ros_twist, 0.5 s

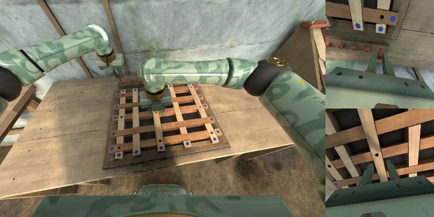R 447 26 55, 1 0 -100, 15 -99 0, 37. L 661 234 89, 25 1 -97, -6 100 0, 17. Base. Head 0 54. Camera 181 0 454, 59 0 -81, 0 -100 0

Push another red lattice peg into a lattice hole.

right_twist: {linear: {x: 0.127, y: -0.015, z: 0.025}, angular: {x: 0.07, y: 0.24, z: -1.37}}
right_gripper: {position: 0.037}
left_twist: {linear: {x: -0.140, y: -0.035, z: -0.030}, angular: {x: 0.01, y: 0.00, z: 0.83}}
left_gripper: {position: 0.000}
cmd_vel: {linear: {x: 0.000, y: 0.000}, angular: {z: 0.000}}
head: {pan: 0.00, tilt: 0.00}
